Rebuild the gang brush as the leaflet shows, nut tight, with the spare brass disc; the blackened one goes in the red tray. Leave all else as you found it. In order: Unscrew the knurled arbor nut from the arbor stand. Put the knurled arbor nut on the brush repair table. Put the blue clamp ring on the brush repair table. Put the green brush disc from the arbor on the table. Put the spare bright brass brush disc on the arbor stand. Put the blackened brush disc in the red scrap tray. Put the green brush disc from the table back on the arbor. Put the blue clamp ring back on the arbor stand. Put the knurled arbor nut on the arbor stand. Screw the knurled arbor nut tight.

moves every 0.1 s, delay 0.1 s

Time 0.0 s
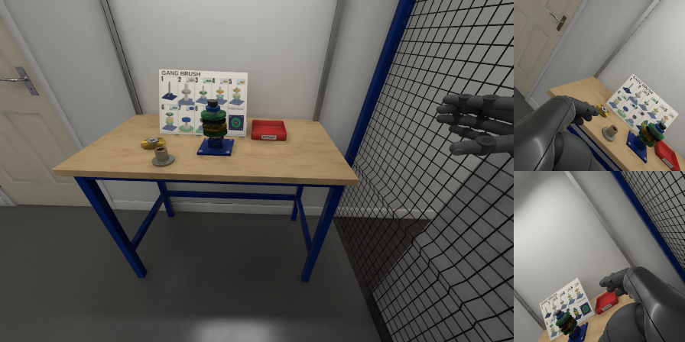C535 R569522313415517550547478586096t515488623i521606624m504606625r487607622l472604602e632584236 L390538307569527568571498429096t515512623i521394624m504394625r487393622l472396602e371590212 E489525

hold
R500497500 L500497500
R500492499e498497505 L500491499e501493499
R501485498501500500500e497492506 L500484498501500500500e502486498
R501479497e498485504 L501479498e502480496
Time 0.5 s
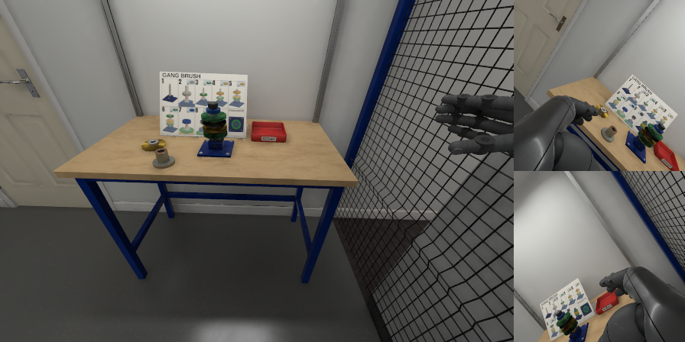C535 R568522314415516551547477586096t515488623i521606624m504606625r487607622l472604602e632586239 L390538308569526568571498429096t515512623i521394624m504394625r487393622l472396602e370591213 E489525

R500476498e499479505 L501476499e500475497
R500472499e500475505 L500471499e499471497
R500476501e500477502 L499476500e500474497
R500479501e500479500 L500479501e501477497
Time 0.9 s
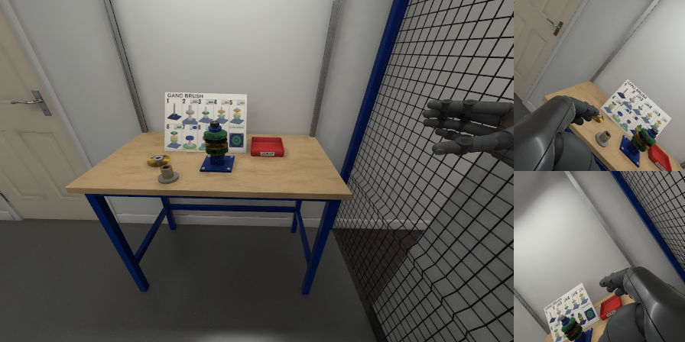C532 R567522319415516550546477585096t515488623i521606624m504606625r487607622l472604602e630588247 L389537313569526568571499429096t515512623i521394624m504394625r487393622l472396602e369592218 E489525

R500481501e499481499 L500482501e502480497
R500480501e499481499 L500480501e502479498
R500479501e499480499 L500479501e502478498
R500479501e499480499 L500479501e502478498
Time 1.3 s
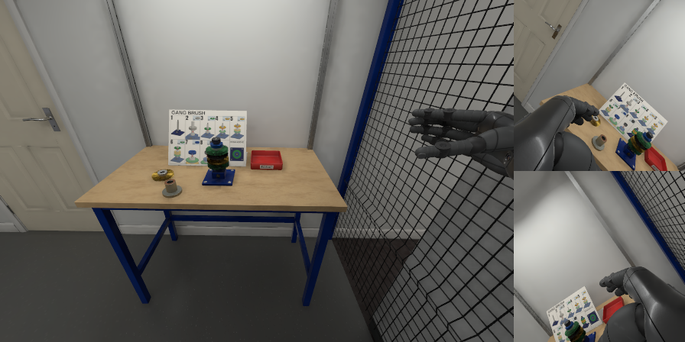C530 R566523325415516550546477586096t515488623i521606624m504606625r487607622l472604602e629589253 L388539319568526568571499429096t515512623i521394624m504394625r487393622l472396602e369592222 E489525

R500478501e499478500 L500478501e501476498
R500479501e499479500 L500480501e501477498
R500481502e499481499 L499481501e501479498
R500481502e499481500 L499481502e502479499
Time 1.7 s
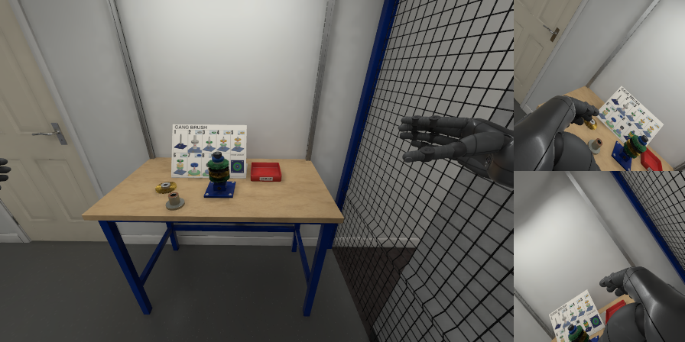C528 R565525330415516550546477586096t515488623i521606624m504606625r487607622l472604602e628591257 L387541323568526568571499429096t515512623i521394624m504394625r487393622l472396602e369593225 E489525

R499481502e498481501 L500481502e501479499
R500480501e498481502 L500481501499500500500e501479499
R500482501499500500500e497484502 L500483501e502481499
R500487502e495489501 L500487501e503485498
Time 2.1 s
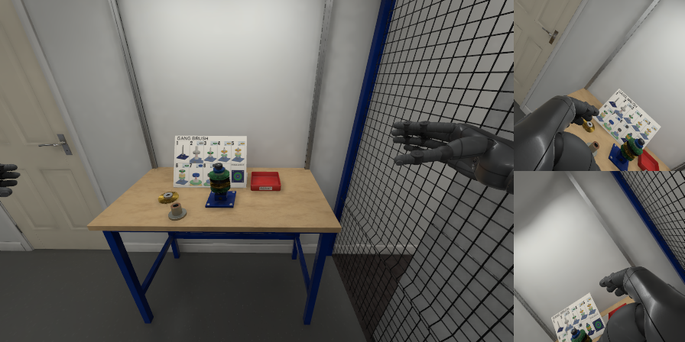C526 R565527333415516550546477586096t515488623i521606624m504606625r487607622l472604602e626592261 L386543327568526568571498429096t515512623i521394624m504394625r487393622l472396602e369593228 E489525

R500493502e495495502 L500493502e503491498
Re497500502
hold
hold
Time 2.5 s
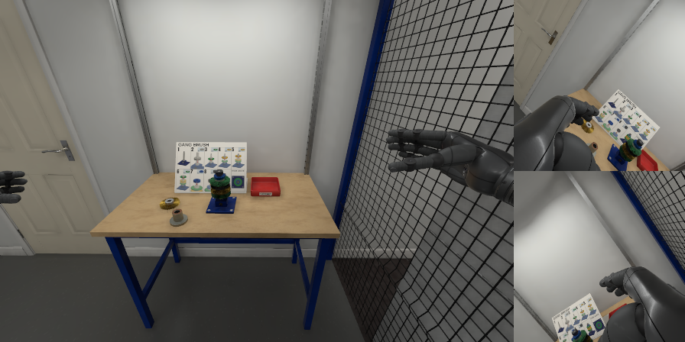C526 R564529335415517550546478586096t515488623i521606624m504606625r487607622l472604602e624595262 L386545328568527568571498429096t515512623i521394624m504394625r487393622l472396602e369594229 E489525

hold
hold
B502500499
B508501498
B516503496
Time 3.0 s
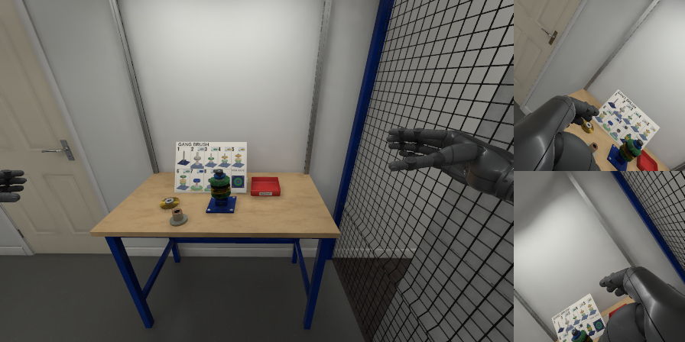C526 R565529335415517550546478586096t515488623i521606624m504606625r487607622l472604602e625595263 L386545328568526568571498429096t515512623i521394624m504394625r487393622l472396602e369594229 E489525

B525505493
B534507491
B541508489
B548509487
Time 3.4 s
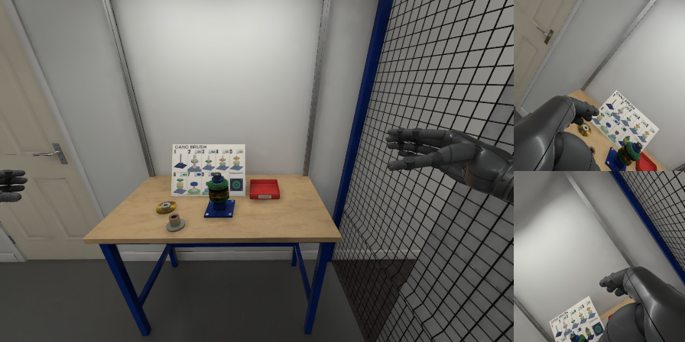C526 R564529335415516550546478586096t515488623i521606624m504606625r487607622l472604602e624594264 L386545329568527568571498429096t515512623i521394624m504394625r487393622l472396602e369594230 E489525

L499500501 B554509485
B559510484
B563511483
B566511482
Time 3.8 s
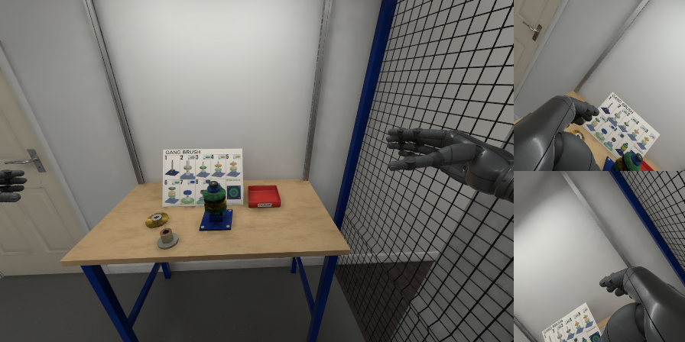C526 R564529335415517550546478586096t515488623i521606624m504606625r487607622l472604602e625594263 L386545329568526568571498429096t515512623i521394624m504394625r487393622l472396602e369594229 E489525

B568511481
B570512480
R500500503 B568512481
B566512482
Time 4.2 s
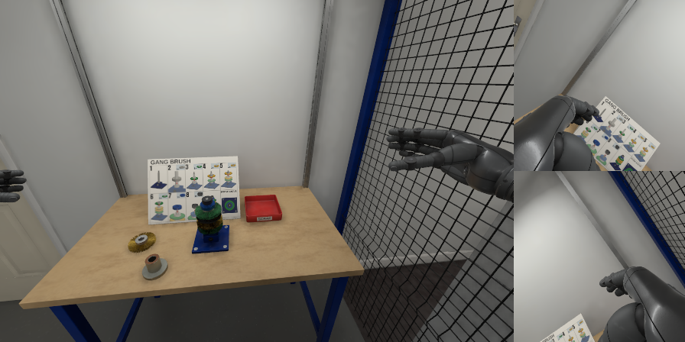C526 R565529335415517550546478586096t515488623i521606624m504606625r487607622l472604602e624594265 L386545328568527568571498429096t515512623i521394624m504394625r487393622l472396602e368594233 E489525

B564511483
B561511483
B556510485
B550509487
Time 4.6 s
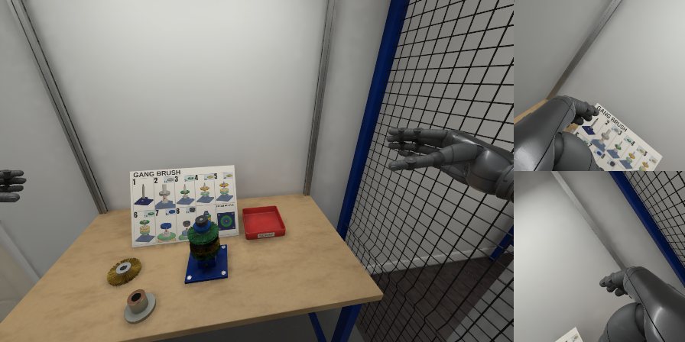C526 R565529335415517550546478586096t515488623i521606624m504606625r487607622l472604602e624594264 L386545328568527568571498429096t515512623i521394624m504394625r487393622l472396602e368594232 E489525

B543507488
B535506490
B527505492
B520504495
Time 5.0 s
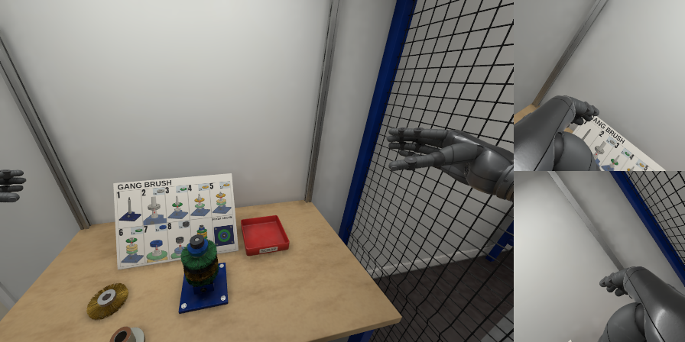C526 R565529334415517550546478586096t515488623i521606624m504606625r487607622l472604602e625594261 L386545328568527568571498429096t515512623i521394624m504394625r487393622l472396602e370594227 E489525

B512502497
hold
hold
hold
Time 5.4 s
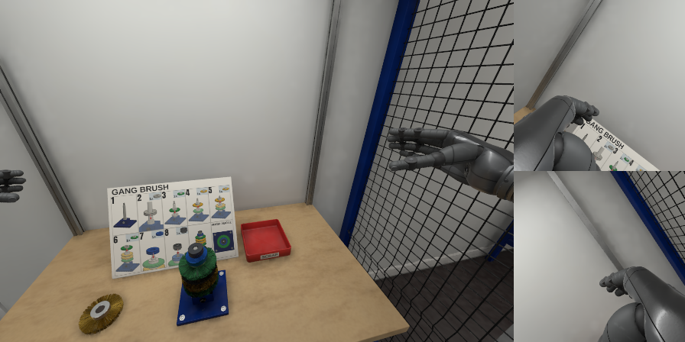C526 R565529334415517550546478586096t515488623i521606624m504606625r487607622l472604602e625594261 L386545328568527568571498429096t515512623i521394624m504394625r487393622l472396602e370594228 E489525

hold
hold
hold
E506507
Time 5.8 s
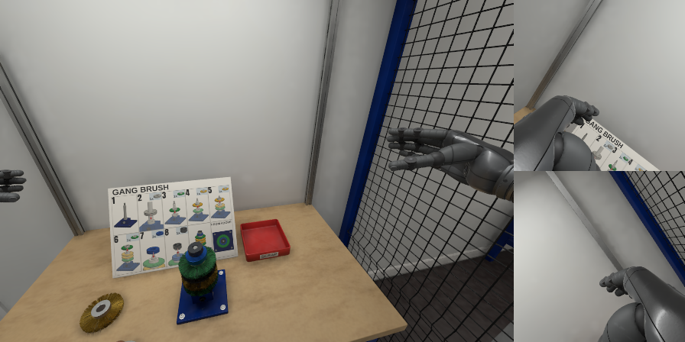C526 R565529335415516550546478586096t515488623i521606624m504606625r487607622l472604602e625594263 L386545328568526568571498429096t515512623i521394624m504394625r487393622l472396602e369594229 E489525

E525529
E550557
E567576
E566575
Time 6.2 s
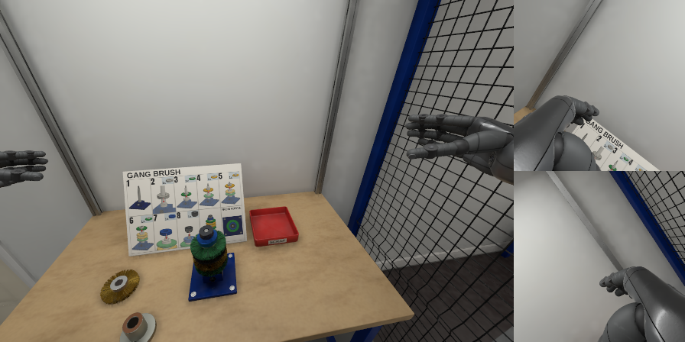C531 R573526330420517557553478582096t515488623i521606624m504606625r487607622l472604602e627592253 L395543338574527562565498424096t515512623i521394624m504394625r487393622l472396602e370592240 E494530

E545552
hold
hold
hold
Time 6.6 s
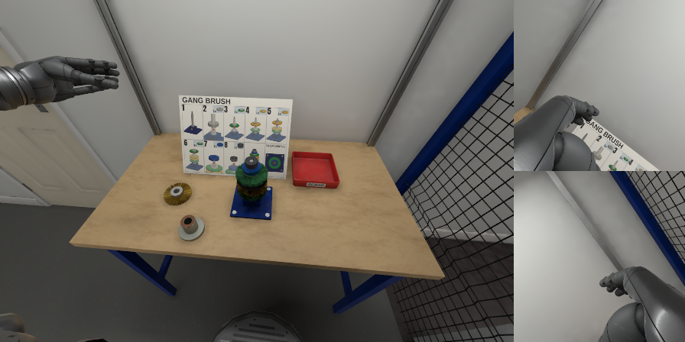C546 R594521313434517574570478568096t515488623i521606624m504606625r487607622l472604602e630587226 L422537361586527544546498411096t515512623i521394624m504394625r487393622l472396602e376586271 E507545

hold
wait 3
Ri499500500m500493500r500499500
Ri497500500m500467494r500480501l501492504
Ri495500500m501445473r501448487l503463506
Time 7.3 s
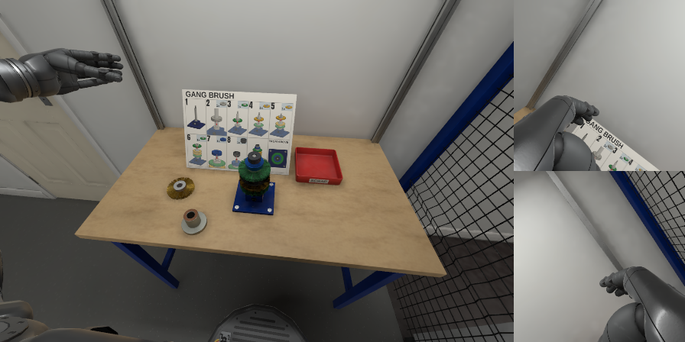C547 R595521312435517574571478567096t515488623i520606624m504601625r487605622l472604602e630586225 L423537362586527543545498411096t515512623i521394624m504394625r487393622l472396602e377586272 E507546

Rm502451457r502439457l507439486
Ri497500500m502475462r502461448l506449460
Rm501493480r502488463l504476457
Rm500498493r501499489l500497473
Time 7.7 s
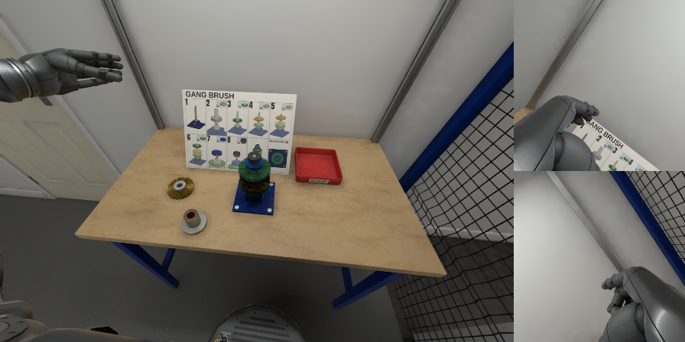C547 R595521312435517574571478567072t515488623i515605624m506544580r490540571l479538571e630586225 L423537362586526543545498411096t515512623i521394624m504394625r487393622l472396602e377586272 E507546

Rm500499495r500500498l500501490
Rr500500498l500500496
Rr500500496 Li499500500m500507500r500502500
Rr500500498l500500499 Li497500500m500533494r500520501l501508504
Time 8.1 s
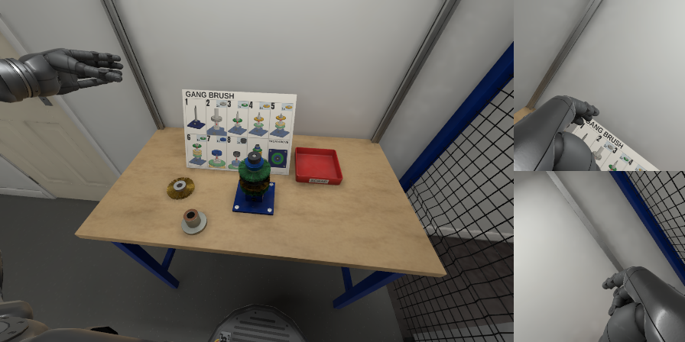C547 R595521312435517574571478567071t515488623i515605624m506543575r490540568l479539561e630586225 L423537362586527543545498411096t515512623i521394624m504394625r487393622l472396602e377586272 E507546

Rr500500499 Li495500500m501555473r501551487l503537506
Lm502549457r502561457l507561486
Li497500500m502525462r502539448l506551460
Lm501507480r502513465l504524457
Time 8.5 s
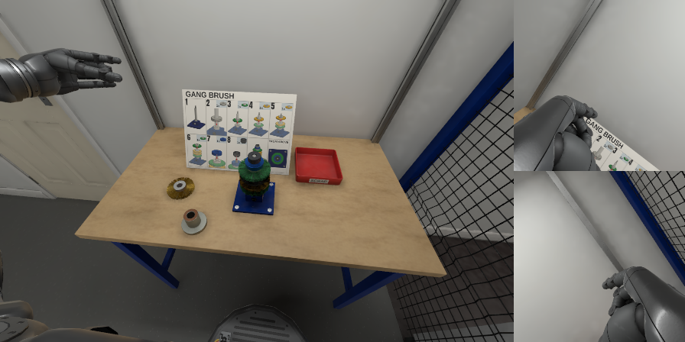C547 R595521312435517574571478567071t515488623i515605624m506543575r490540566l478539560e630586225 L423537362586526543545498411072t515512623i516396624m505453590r489456592l477450598e377586272 E507546

Lm500502493r501501488l500503472
Lm500501495l500500492
Rt500503501i500493502 L501500501t500498501i500507502m500500496r500499496l500499496
Rt500508501i500487501 L506503500501503503500t500492501i500512501
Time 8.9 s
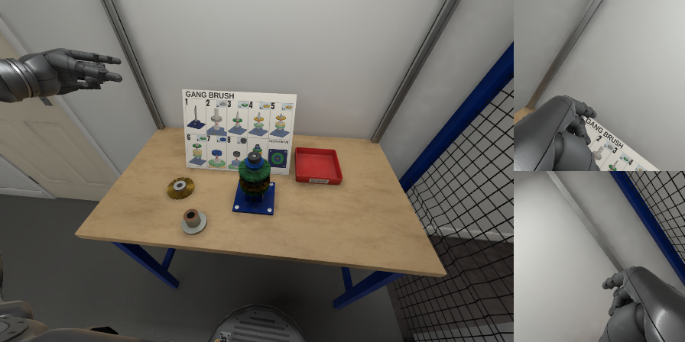C547 R595521312435517574571478567071t515488623i515605624m506543575r490540566l478539560e630586225 L423537362586527543545498411071t515512623i515395624m506457576r490460569l479462562e377586272 E507546

Rt500511501i500485501 L512506500501505506500t500488501i500515501
Rt500512501i500489500 L518509499502508509500t500487501i500511500
Rt500512500i500496500 L523512499503510512500i500511500
Rt500504500i500495500 L526514499503512514500i500510500
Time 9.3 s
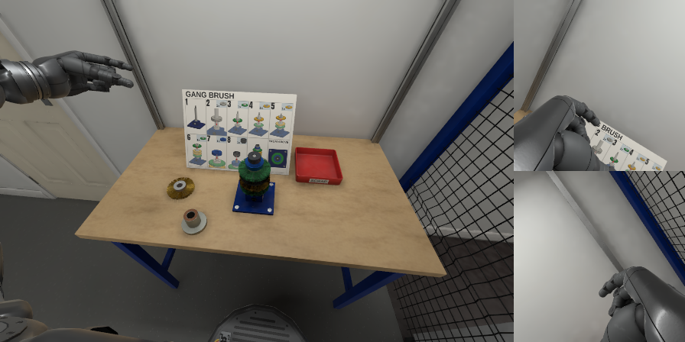C547 R595521312435517574571478567049t515501625i515588626m506543575r490540566l478539560e630586225 L429540361587534536537505407048t515498627i515412626m506456574r490459566l479461560e377586273 E507546

Rt500517500i501481499m500500497r500500498l501500498 L527514498503513515500t500497498i500504500
Rt500502500i500499500m500501500r500500499l501500500 L527515498503512515500t500492499i500503500
Rm500500501 L527515498503512514500t500489500
Rm500500501r500500501l500500501 L527515499503512514500i501512499m500500499r500500499l500500499
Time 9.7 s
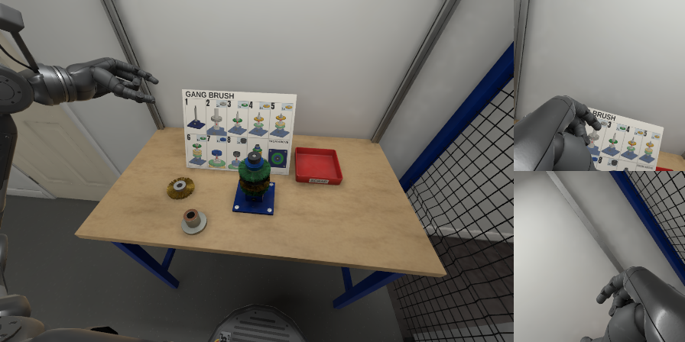C547 R595521312435517574571478567035t515511625i515580626m506544574r490540565l479539559e630586225 L441548359582552523518515403038t515491624i515420626m506456574r490459566l479461560e377584276 E507546

L528515499503513515500t500499500i500501500m501500500r500501500l500501500
L528514498503513515500t500497500i500502500m501500500
L527514498503512514500t500499500i500495500m500500501
L528515498503512514500i500497500
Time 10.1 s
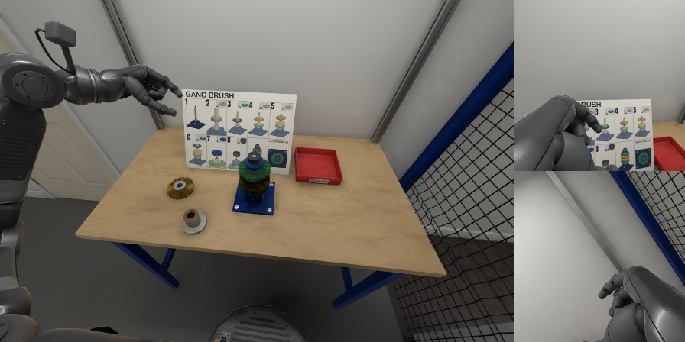C547 R595521312435517574571478567042t515507625i515585626m506544574r490540566l479539560e630586225 L452555358572568511495521402030t515485625i515424625m507456574r490460566l478461560e380582283 E507546

L528515498503512514500
L528515498504512514500
L528515497504512514500
L528515497503512515500
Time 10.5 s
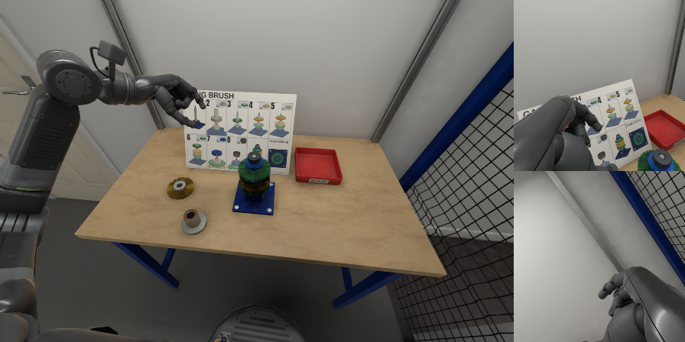C547 R595521312435517574571478567042t515507625i515585626m506543574r490540566l479539560e630586225 L465563356556583502470523407031t515485625i515422625m506456575r490460566l478461560e387581293 E507546

L528515497503512515500
L529515497503513514500
L529515497503513514500
L528515497503512514500
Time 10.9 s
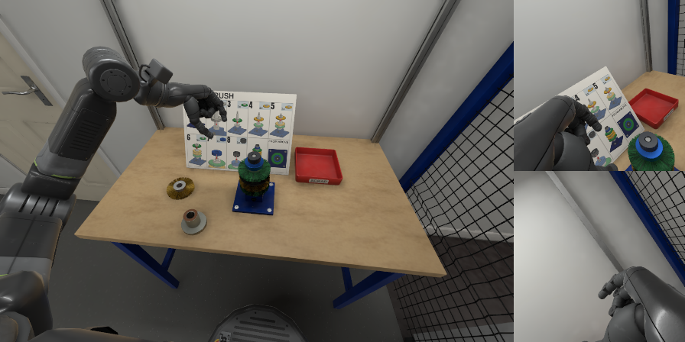C547 R595521312435517574571478567042t515507625i515585626m506543574r490540566l479539560e629586225 L475569355539592498452518415031t515485625i515422625m506456575r490460566l478461560e394580300 E507546

L528516497503512514500
L528516496504512514500
L528515496504512515500
L526514496503511514500
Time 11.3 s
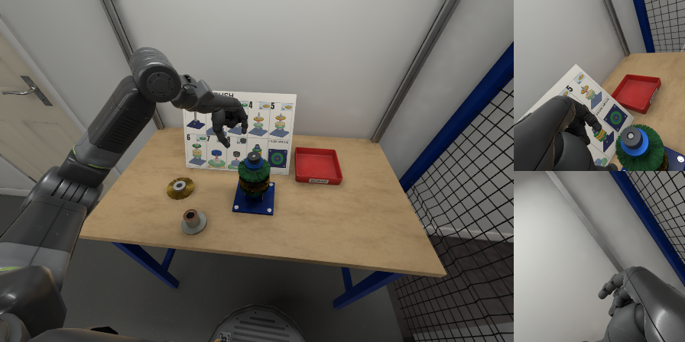C547 R595521312435517574571478567042t515507625i515585626m506544574r490540566l479539560e629586225 L487577353518598497434510426031t515485625i515422625m506456575r490460566l478461560e404578308 E507546

L524513497503510512500
L518510497502508509500
L511506498501506506500
L504503499
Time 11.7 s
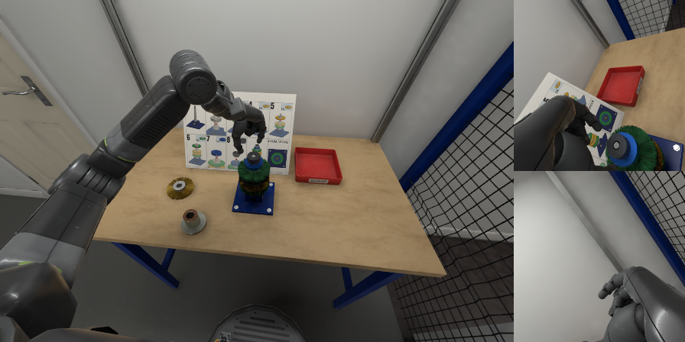C547 R595521312435517574571478567042t515507625i515585626m506543574r490540566l479539560e629586224 L495582352501600499423500436031t515485625i515422625m506456575r490460566l478461560e413576314 E507546

hold
hold
hold
hold
hold
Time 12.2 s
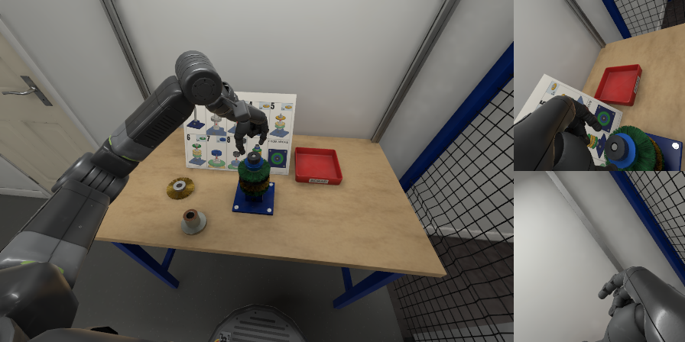C547 R595521312435517574571478567042t515507625i515585626m506543574r490540566l479539560e629586225 L496582352500600500422500437031t515485625i515422625m506456575r490460566l478461560e415575314 E507546

hold
R498498499
L498499499
hold
hold
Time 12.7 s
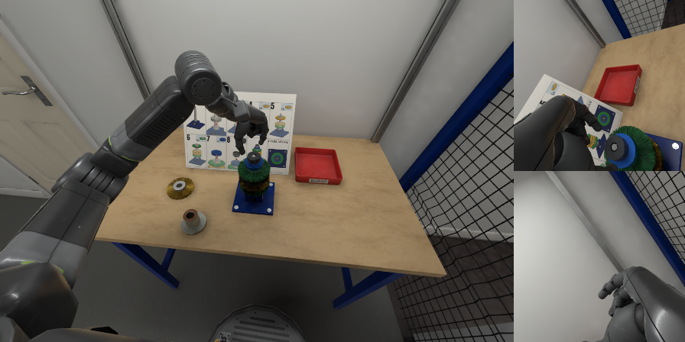C547 R595520312435517574571478567042t515507625i515585626m506543574r490540566l479539560e629586225 L496582352500600500422500437031t515485625i515422625m506456575r490460566l478461560e415575314 E507546

R498499500 L499499500
L500505500
L501516501
L501523501
L500523501
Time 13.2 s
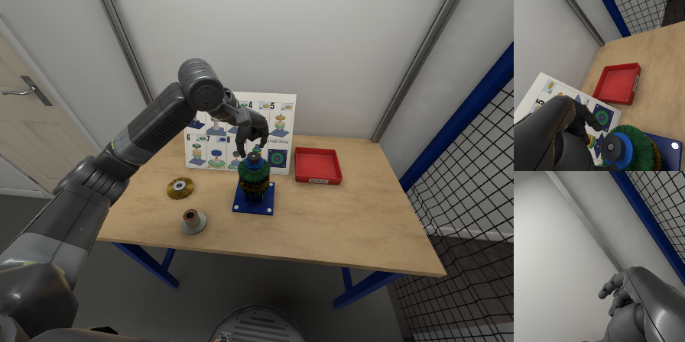C547 R595521312435516574571478567042t515507625i515585626m506543574r490540566l479539560e629586225 L497587352500600499422499437031t515485625i515422625m506456575r490460566l478461560e415577314 E507546

L500517500
hold
hold
hold
